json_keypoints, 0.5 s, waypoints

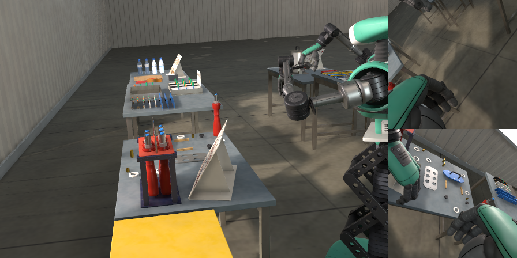R 396 -206 491, 1 -1 -100, 97 24 0, 38, tips 15 20 125, 21 73 126, 4 73 126, -12 74 122, -28 76 109. L 448 -36 372, 0 0 -100, -30 95 0, 38, tips 15 -20 124, 21 -73 125, 4 -73 125, -13 -74 122, -28 -76 110. Base. Camera -152 1872 799, 50 -82 -28, -86 -51 -5
{"right": {"points": [395.3, -205.1, 611.1, 367.9, -212.7, 491.0, 424.2, -199.0, 491.2], "thumb": [15.1, 20.1, 124.7], "index": [21.2, 72.9, 125.6], "middle": [4.0, 73.2, 125.6], "ring": [-12.5, 73.8, 121.8], "little": [-27.9, 76.0, 109.3]}, "left": {"points": [448.1, -36.2, 492.4, 438.8, -8.7, 372.4, 456.2, -64.2, 372.4], "thumb": [14.9, -20.0, 123.9], "index": [21.4, -73.2, 124.9], "middle": [4.1, -73.1, 125.4], "ring": [-12.7, -73.8, 122.0], "little": [-27.9, -76.1, 109.6]}, "base": [0.0, 0.0, 0.000]}

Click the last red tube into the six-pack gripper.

{"right": {"points": [395.1, -204.8, 611.2, 367.6, -212.4, 491.1, 424.1, -198.6, 491.3], "thumb": [15.0, 20.2, 124.7], "middle": [4.0, 73.3, 125.7], "ring": [-12.4, 74.3, 121.8], "little": [-27.8, 76.2, 109.3]}, "left": {"points": [447.8, -35.9, 492.4, 438.6, -8.3, 372.4, 456.0, -64.1, 372.4], "thumb": [14.8, -20.1, 123.9], "index": [21.4, -73.0, 124.9], "middle": [4.1, -73.8, 125.4], "little": [-27.8, -76.2, 109.6]}, "base": [48.3, -70.3, 0.067]}
